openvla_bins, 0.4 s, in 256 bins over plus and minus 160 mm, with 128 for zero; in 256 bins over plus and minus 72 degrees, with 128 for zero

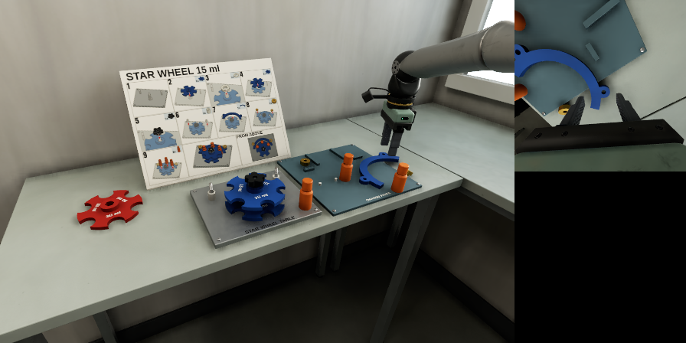R 383 -73 868, 0 86 51, 6 -51 86, 59. Base. Camera 422, 0 -86 -51

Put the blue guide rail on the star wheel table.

128 143 137 128 128 128 136 128 128 128
